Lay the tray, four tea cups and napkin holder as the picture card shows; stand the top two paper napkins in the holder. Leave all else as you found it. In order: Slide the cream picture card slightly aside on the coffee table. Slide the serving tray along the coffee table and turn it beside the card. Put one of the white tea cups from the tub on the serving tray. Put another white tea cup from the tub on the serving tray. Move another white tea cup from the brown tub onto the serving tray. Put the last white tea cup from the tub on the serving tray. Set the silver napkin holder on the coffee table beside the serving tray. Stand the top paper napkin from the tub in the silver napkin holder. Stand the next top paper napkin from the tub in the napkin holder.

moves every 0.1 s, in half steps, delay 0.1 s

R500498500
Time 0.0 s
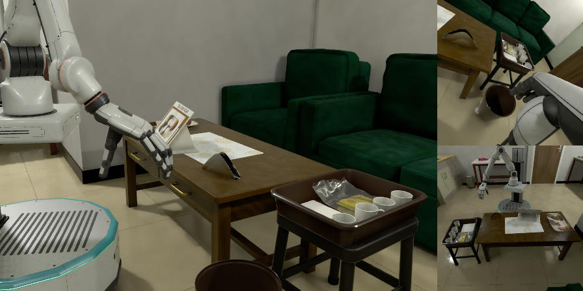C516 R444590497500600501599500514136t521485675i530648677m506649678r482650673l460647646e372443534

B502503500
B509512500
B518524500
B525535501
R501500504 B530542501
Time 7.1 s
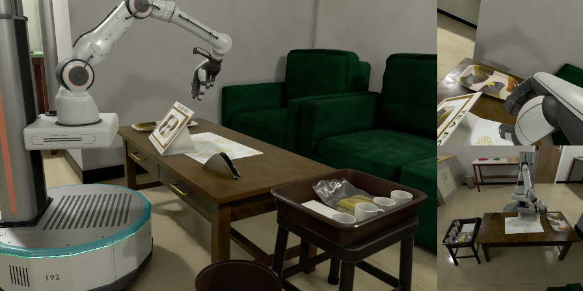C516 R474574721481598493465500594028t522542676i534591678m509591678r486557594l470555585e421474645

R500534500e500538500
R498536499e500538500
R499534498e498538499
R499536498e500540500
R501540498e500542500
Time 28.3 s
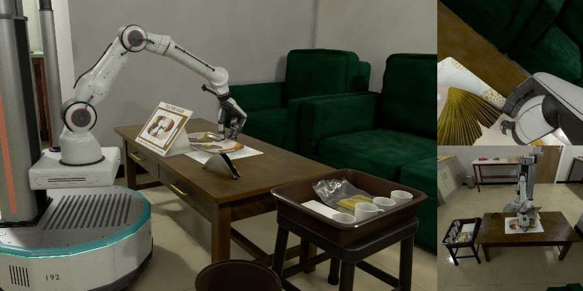C516 R508618696479597485578526557019t521547676i533588678m509588678r486560581l468559574e416505638

Rr500496506l501498505
Rr500497505
R500496500l500500502
Rr500500503l501500502
R498494499r500501502l501500502
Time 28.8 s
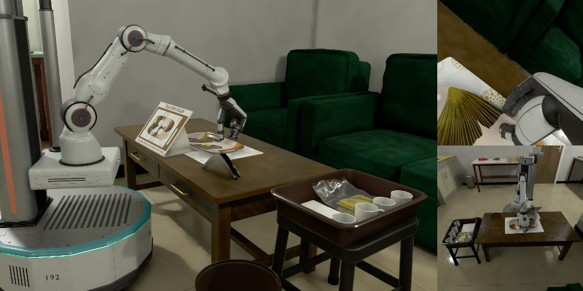C516 R508618696479597485578526557026t521543676i533590678m509590678r486555590l469557581e416505638

R499492498l501499502
R499490498r500501502
hold
Rr500501501
hold
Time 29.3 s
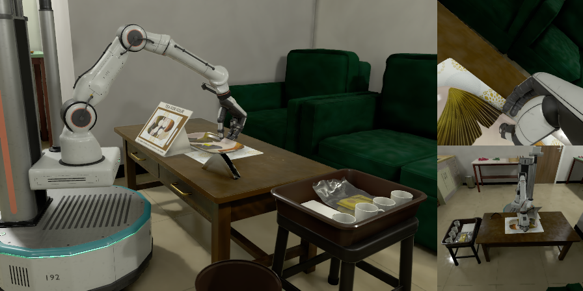C516 R508617696479597485578526557026t521543676i533590678m509590678r486556594l470556584e415505638

hold
R500476500t500497500i500502500m500503500
R501452498
R502430492504504495500i500502500m500502500
R505426483507510490500
R507430473511514484500
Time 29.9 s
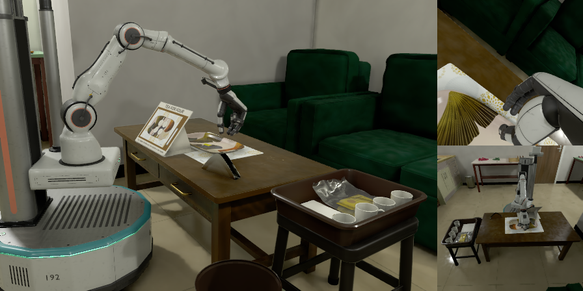C516 R509608696480597486579524557031t521540676i533592678m509593678r486557594l470556584e412502636

R510444470511516482500
R509458475509516484500
R505470483508512488500
R501484488
hold
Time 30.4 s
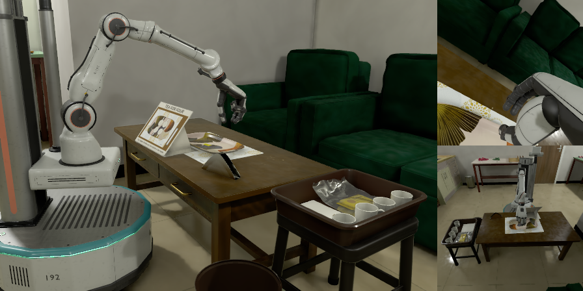C516 R512594690494600497588507547031t521540676i533592678m509593678r486557594l470556584e401495628

R500498500
hold
hold
B502494500
B506485500
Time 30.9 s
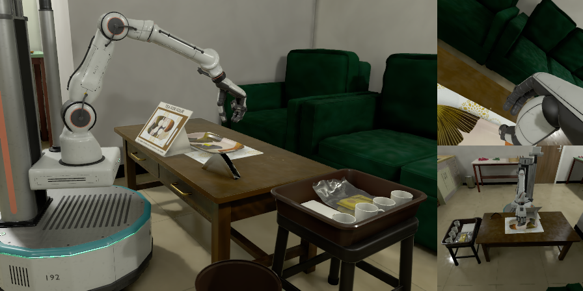C516 R512594690494600497588506547031t521540676i533592678m509593678r486557594l470556584e401494628

R499498496 B511473500
B515464500
B519455500
B521449500
B523444500
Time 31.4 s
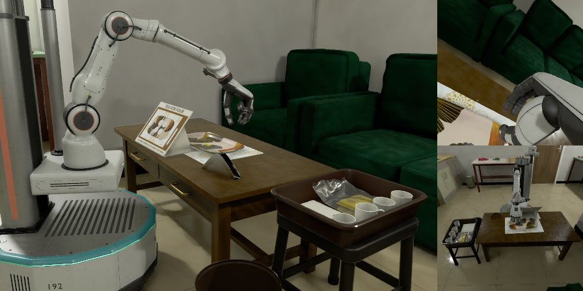C516 R520594675494600497588506546031t521540676i533592678m509593678r486557594l470556584e409494613

B524442500
B525441500
B524442500
B522446500
B520450500
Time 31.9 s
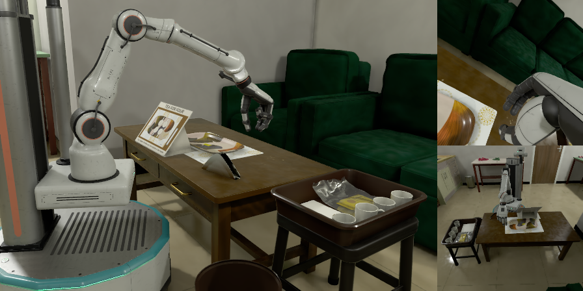C516 R538594645494600497588507547031t521540676i533592678m509593678r486557594l470556584e427494584

B517458500
B514467500
B510476500
B505487500
hold
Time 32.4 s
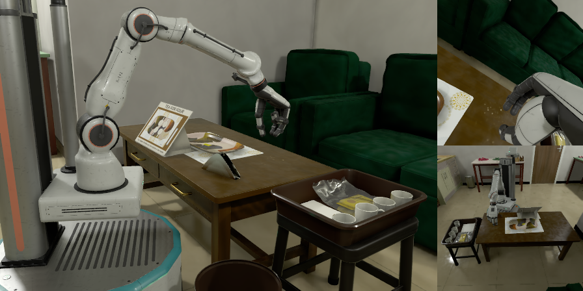C516 R550594625494600498588506547031t521540676i533592678m509593678r486557594l470556584e439494564

hold
hold
hold
R499470498
R504446493
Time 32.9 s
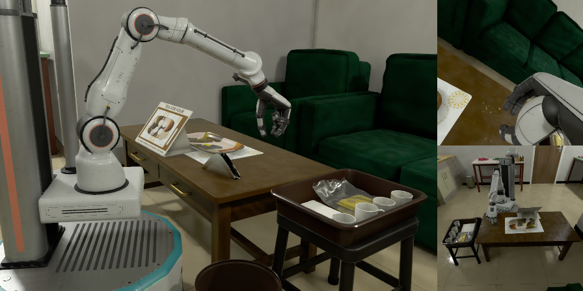C516 R550594625494600497588506547031t521540676i533592678m509593678r486557594l470556584e439494563

R529446469501506496500
R555472443504514495500
R575502425504518493500
R583522417505520491500
R586532414503520488500
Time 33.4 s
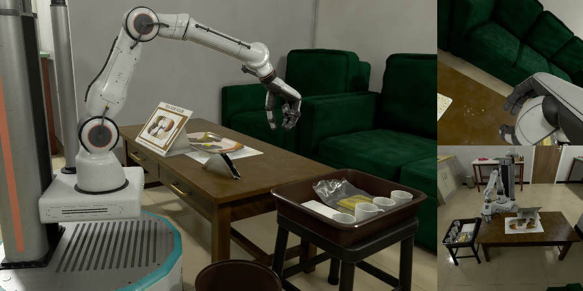C516 R561586614497600499592503539031t521540676i533592678m509593678r486557594l470556584e441495560

R585532411503520488500
R584534413503520488500
R586532414501520488500
R586534414499520487500
R586534414500520485500
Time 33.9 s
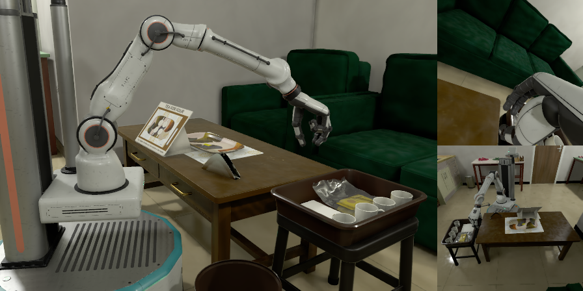C516 R585595591506600503598494521031t521540676i533592678m509593678r486557594l470556584e454501557

R586534414500522485500
R586532414500522485500
R586532416499520487500
R586534416499520487500
R586534416500520485500
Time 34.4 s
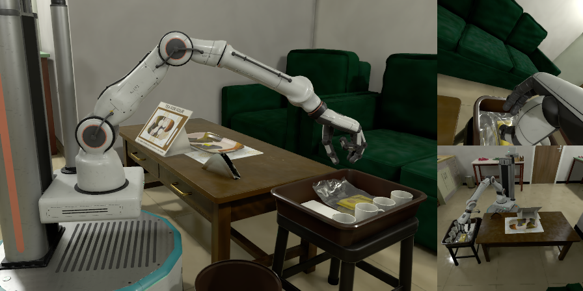C516 R609604568516599501599484502031t521540676i533592678m509593678r486557594l470556584e469513552

R583532417498520485500
R583532417497520487500
R579530424497520487500
R565524437497516489500
R545514457496510491500
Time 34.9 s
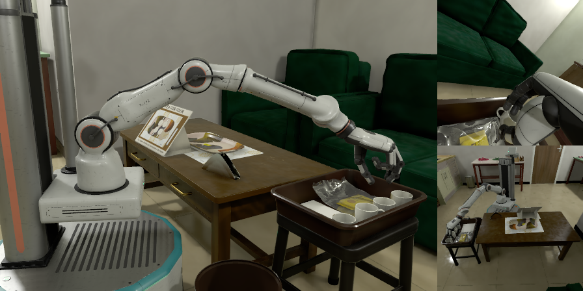C516 R632613546525597497596475484031t521540676i533592678m509593678r486557594l470556584e484533547

R523504477498506493500
R508500492
hold
hold
hold
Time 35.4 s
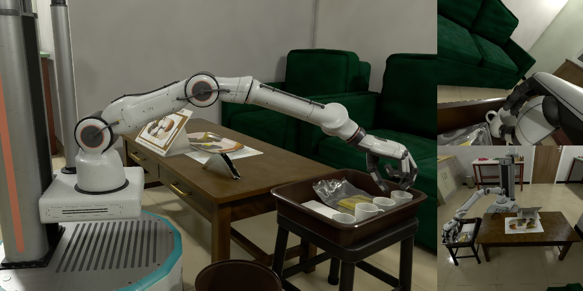C516 R639616540528596495594471480031t521540676i533593678m509593678r486557594l470556584e488541546

hold
R499496502
R499496504
hold
hold
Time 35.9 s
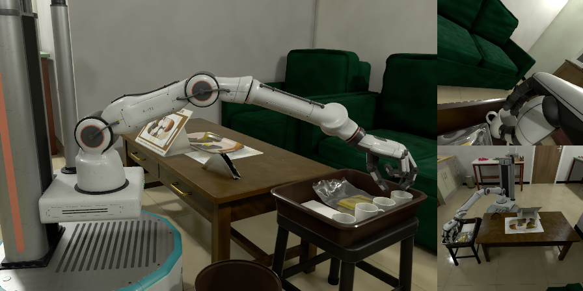C516 R639615540528596494594471480031t521540676i533592678m509593678r486557594l470556584e488540546

hold
R490498491
R482498483
R485496486
hold
hold
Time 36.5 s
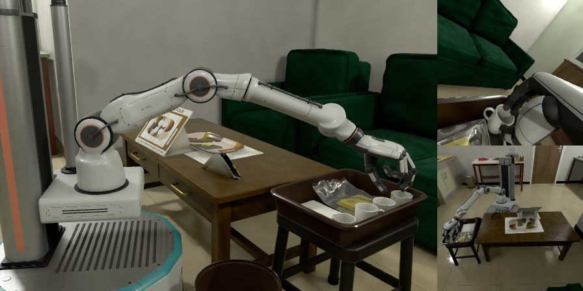C516 R637615538529596494593471480031t521540676i533593678m509593678r486557594l470556584e486537545

hold
R498514501t500502500i500497500m500498500
R498530499t500504500i500495500m500495500
R500536500i500495500
R500528500t500503500i500495500m500495500
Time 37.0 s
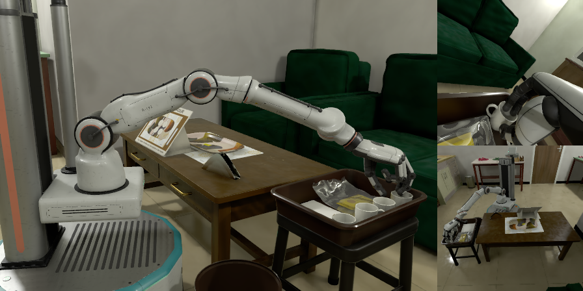C516 R636620538528596494594471480025t521543676i533589678m509589678r486557594l470556584e487538545

R500514500t500503500i500495500m500495500
Ri500495500m500495500
Rt500503500i500494500m500495500
Rt500503500i500494500m500495500
Rt500503500i500494499m500495500
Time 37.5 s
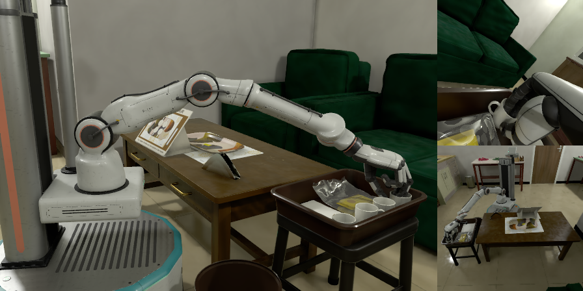C516 R637623538528596494594471480013t521547676i534581678m509582678r486557594l470556584e488540545

R498498501t500503500i500494499m500495500
Rt500504500i500495500m500495500
Rt500501500i500501500m500499500
R498498499t501507498i499498498m500498498r500501498l500500499
Rt502514496i498495498m499495497r500500496l500500496
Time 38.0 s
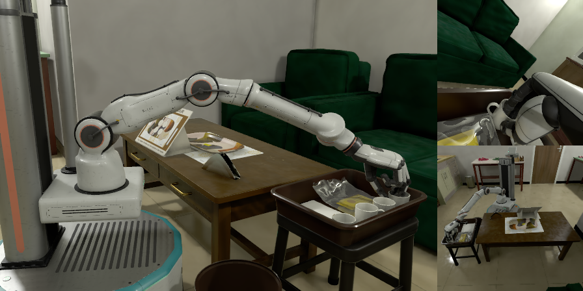C516 R637623538528596494594471480007t521549677i534576678m509577678r486557594l470556584e487540545

Rt502516495i498492497m499493496r500500496l501501496
R500492500r500500496l501501496
R500468500t501516495i498490497m500492497r500500496l501501496
R498436499r500500496
R496398501r499501496l500501497
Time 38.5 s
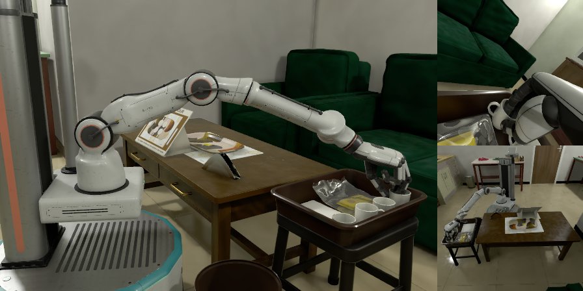C516 R637619538528596494594471480003t521551676i533575678m509576677r486557587l470557578e487539545

R490378506500498500500i499492497r499501496l500501497
R473376524500490500500
R451394540500480500500r500501497l500501497
R435432555500474500500
R424466564499468502500r500502498l500501498
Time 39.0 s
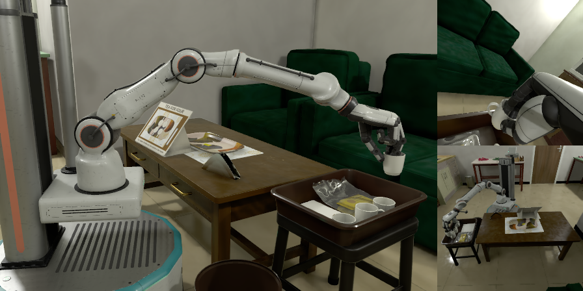C516 R629590544530595497595470490003t521551676i534575678m510576678r486558582l469559574e478523546

R422488565499468502500
R428496559502470501500
R430504557501472502500t502517495r499502499
R430504559501472502500
R427504563501470502500
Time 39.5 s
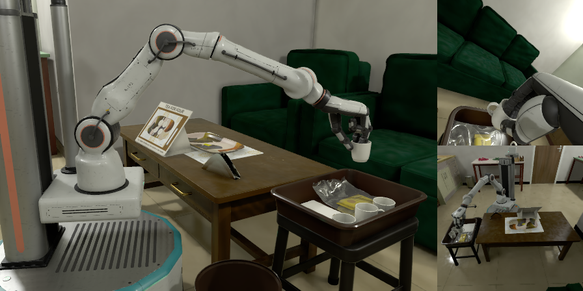C516 R609587562530595504594470517003t521551676i534575678m510576678r486561580l469559572e462506547

R425504562501468502500
R416506572501464504500
R405506581501460502500
R402506585501458502500
R402506585501458502500
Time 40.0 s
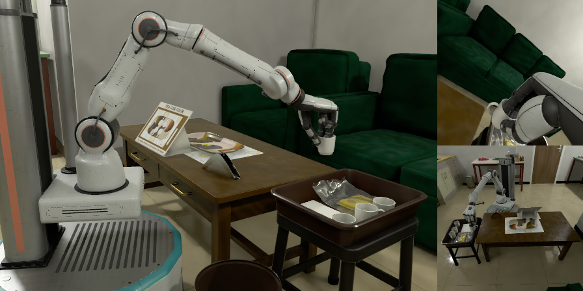C516 R586588583527595513583470547003t521551676i534575678m510576678r485561580l469559572e450498549

R402506585503458505500
R401506587503458505500
R401506587501458504500
R401506587501458502500
R402506585501458502500
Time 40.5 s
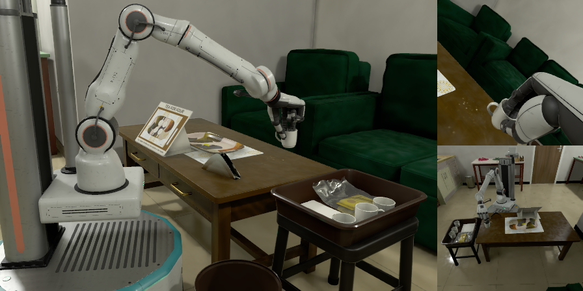C516 R559589607520595522559470575003t521551676i534575678m510576678r485561580l469559572e440493551

R402506585501458504500
R401506587501458504500
R401504589501458504500
R401506589501456504500
R401506587501456502500
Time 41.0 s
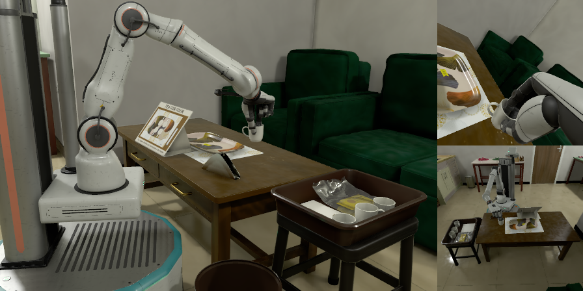C516 R532590631510596527527471592003t521551676i534575678m510576678r485561580l469559572e434491555

R401506589501458502500
R401504589501458504500
R401504589501458504500
R401506589501458502500
R401506587501458502500
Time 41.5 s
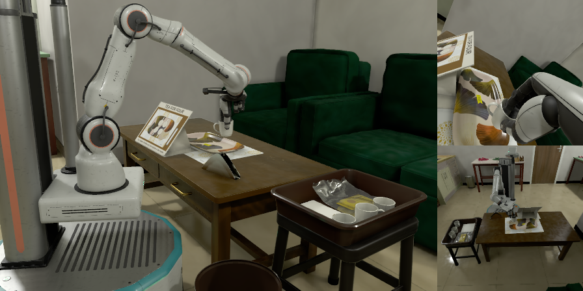C516 R505591655498596528490472595003t521551676i534575678m510576678r485561580l469559572e434492561

R403506587501458504500
R403510587501460504500
R412522579501464502500
R442550550501476502500
R473574522501488502500
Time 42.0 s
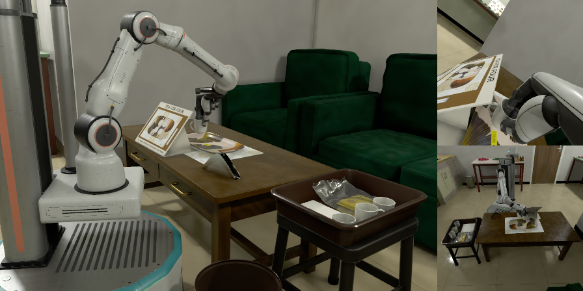C516 R480595678488596526457472586003t521551676i534575678m510576678r485561580l469559572e437496573

R493572504
R496552499
R499526498
hold
hold
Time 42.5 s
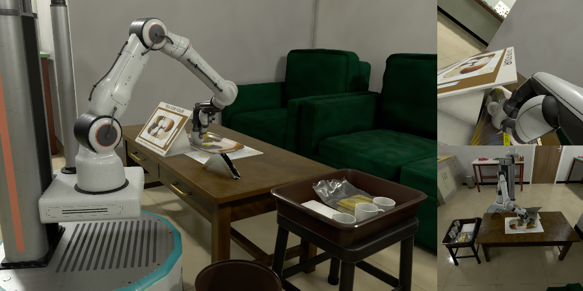C516 R478609679486596526455471584003t521551676i534575678m510576678r485561580l469559572e442501579

hold
Rt501508497i499496498m499496498
Rt500499500i500499500m500499500
Ri500501500m500501500
Rt500499500i500502500m500502500
Rt500499500i500503500m500503500
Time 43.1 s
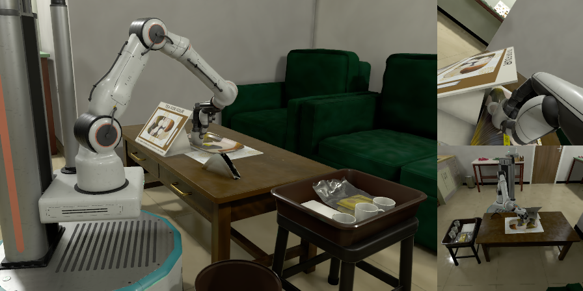C516 R478609679486596526455471584006t521549677i534575678m510576678r485561580l469559572e442501579

Rt500498500i500503500m500503500
Rt500492500i500508499m500512500r500497504l501498504
Ri500513500r501496505l500498504
Rt500496500i500510500r500498508l501497508
Rt500501500i500505501r500499505l500499505
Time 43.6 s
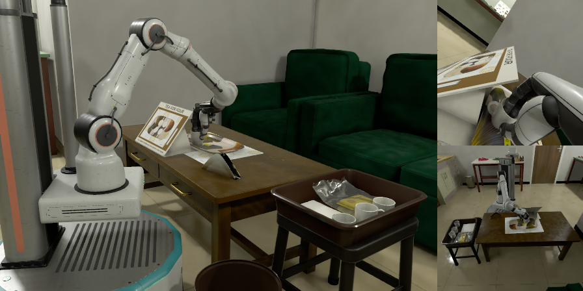C516 R478609679486596526455471584023t521542677i534585677m509588678r486558583l469557575e442501579

Rr500500503l501500504
Rr500500503l501500502
Rr500500503l501500502
Rr500500503l500500503
Rr500500503l500500502
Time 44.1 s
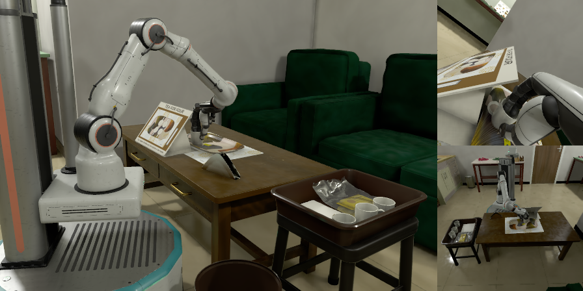C516 R478609679486596526455471584025t521543677i534590678m509590678r486557591l470556582e442501579

R500482500t500497500i500503500m500503500
R500452500l501499501
R514434481498508499500
R541436449495522496500
R565454423491532495500
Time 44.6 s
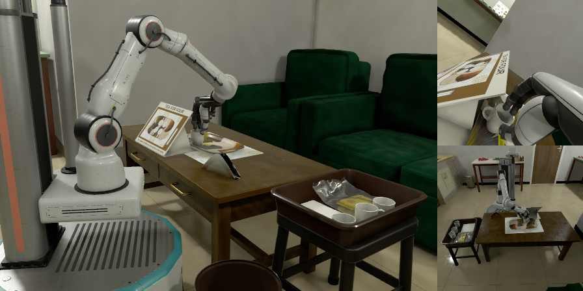C516 R479601678487596525457472586031t521540677i534593678m509593678r486557593l470555585e439498576

R579474410487538496500
R585488403486542498500
R587492402488544499500
R590494399488544497500
R589496398488544499500
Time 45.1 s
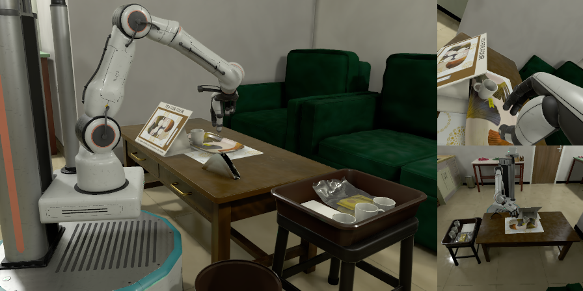C516 R501594654497598518490481598031t521540677i534593678m509593678r486557593l470555585e432492562

R588498400488544499500
R591500399490544499500
R591502399490544499500
R590504400492544500500
R590506400494544500500
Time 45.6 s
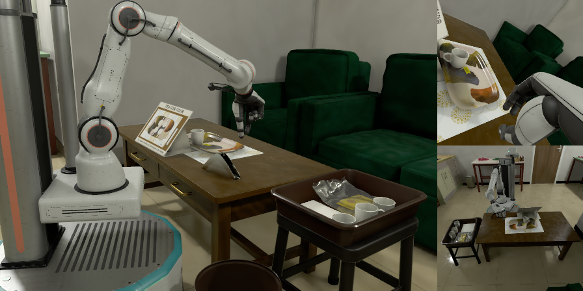C516 R526594626502599510531490595031t521540677i534593678m509593678r486557593l470555585e431490555

R591508399494544500500
R589510398496542499500
R588510400497542497500
R590514400497544497500
R590514399499544498500
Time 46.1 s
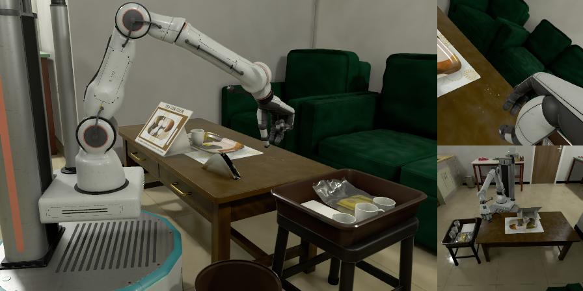C516 R550596599503600506566494575031t521540677i534593678m509593678r486557593l470555585e437492552

R588518400499544498500
R590518399499544496500
R588520400500544494500
R589522398500544492500
R588524400498544491500
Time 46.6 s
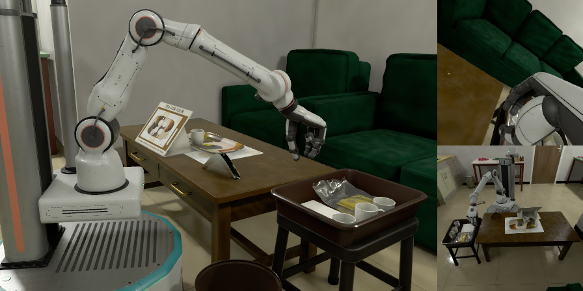C516 R575601571506600505591493541031t521540677i534593678m509593678r486557593l470555585e449497548

R587526404498544491500
R581526410499540489500
R573524418499536489500
R567522425497534489500
R562522432497532489500
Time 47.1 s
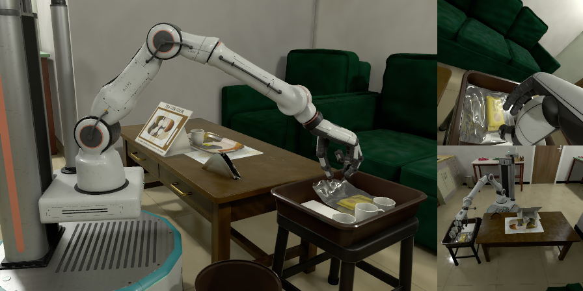C516 R598608546513599502599487504031t521540677i534593678m509593678r486557593l470555585e463507543

R559524436497530489500
R555522436496528491500
R549520443496524491500
R542516454496520493500
R523510475497512495500
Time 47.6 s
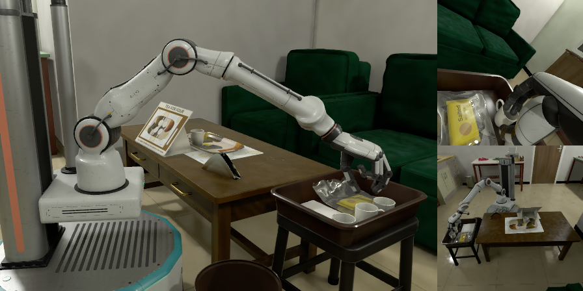C516 R614614528520598497595480478031t521540677i534593678m509593678r486557593l470555585e473517541

R508502492
hold
R500500500
hold
hold
